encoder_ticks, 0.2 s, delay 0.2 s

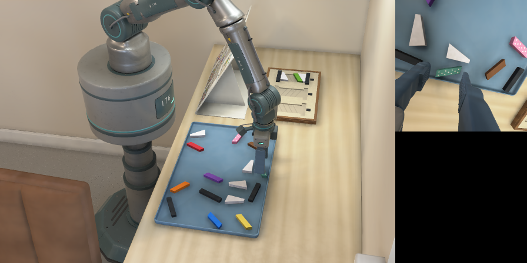R joints 15 55 97 11 32 -35, 574 -117 832, -3 11 -99, -19 98 11, 61. Torso joints 263. Base. Camera 959 -1368 1992, -35 70 -63, 91 41 -5
2215,2669,3153,2170,2409,1648,61,263,0,0,2048

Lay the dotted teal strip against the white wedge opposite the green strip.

2212,2670,3153,2171,2408,1651,61,263,0,0,2048
